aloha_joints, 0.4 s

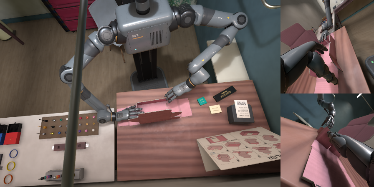R joints 48 72 -106 89 20 55 23, 440 -200 794, 12 58 -80, 7 80 59, 27, tips 58 103 74, 33 142 97, 6 152 102, -22 144 97. L joints 22 79 -46 138 83 -37 -24, 391 105 901, 2 -16 -99, -22 96 -17, 96, tips 17 13 122, 29 -106 123, 6 -107 125, -18 -107 121. Torso joints 673. Base. Camera 692 -101 1858, -35 -2 -94, 22 97 -10
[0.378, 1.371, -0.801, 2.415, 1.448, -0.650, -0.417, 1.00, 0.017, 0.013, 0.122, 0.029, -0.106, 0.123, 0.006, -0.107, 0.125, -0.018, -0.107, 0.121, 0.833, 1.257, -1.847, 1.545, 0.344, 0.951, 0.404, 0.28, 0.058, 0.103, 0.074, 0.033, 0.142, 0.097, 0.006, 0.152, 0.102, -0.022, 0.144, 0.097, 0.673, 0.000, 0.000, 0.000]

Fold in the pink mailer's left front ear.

[0.370, 1.396, -0.766, 2.385, 1.633, -0.646, -0.608, 1.00, 0.017, 0.013, 0.122, 0.029, -0.107, 0.123, 0.006, -0.107, 0.125, -0.018, -0.106, 0.121, 0.843, 1.236, -1.872, 1.529, 0.321, 0.895, 0.426, 0.13, 0.058, 0.103, 0.074, 0.032, 0.133, 0.107, 0.006, 0.153, 0.101, -0.020, 0.128, 0.112, 0.671, 0.000, 0.000, 0.000]
